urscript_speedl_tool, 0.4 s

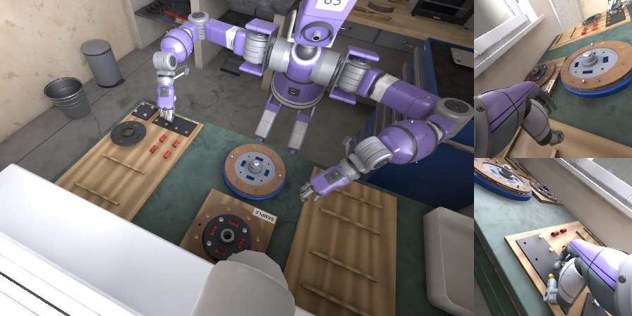R -224 712 724, 0 100 0, 0 0 -100, 10, tips 18 29 106, 18 65 108, 6 44 74, -10 40 66. L 296 657 352, 0 100 0, 93 0 36, 43, tips 14 -18 124, 23 -75 126, 6 -76 126, -10 -40 66. Base. Camera 730, 6 80 59, 100 -7 0

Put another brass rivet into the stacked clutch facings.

speedl(in_tool([0.001, -0.002, 0.013, 0.00, 0.00, -0.02]), a=5) # right
rq_move(229) # right
set_thumb([0.000, 0.000, 0.000]) # right
set_index([0.000, 0.000, 0.000]) # right
set_middle([0.000, 0.000, 0.000]) # right
set_ring([0.000, 0.000, 0.000]) # right
speedl(in_tool([0.000, 0.000, 0.000, 0.00, 0.00, 0.00]), a=5) # left
rq_move(140) # left
set_thumb([0.000, 0.000, 0.000]) # left
set_index([0.000, 0.000, 0.000]) # left
set_middle([0.000, 0.000, 0.000]) # left
set_ring([0.000, 0.000, 0.000]) # left
set_base([0.000, 0.000, 0.000])
